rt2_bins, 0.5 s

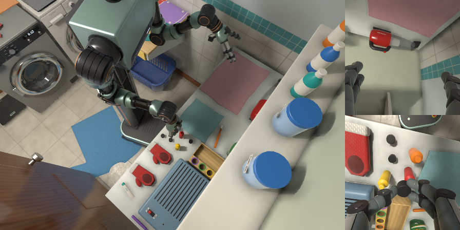R 356 -220 1001, 19 -2 -98, 10 100 0, 14, tips 0 -15 145, 12 15 146, -12 16 146. L 520 237 1212, 76 0 -64, -1 100 0, 126, tips 0 75 145, 12 -74 147, -12 -74 147. Base. Camera 444 -525 2033, -12 35 -93, 94 33 0

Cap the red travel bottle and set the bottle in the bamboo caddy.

0 128 129 128 128 128 128 255 128 128 128 128 128 128 128 128 128 128 129 128 128 128 128 0 128 128 128 128 128 128 128 128 128 128 128 128
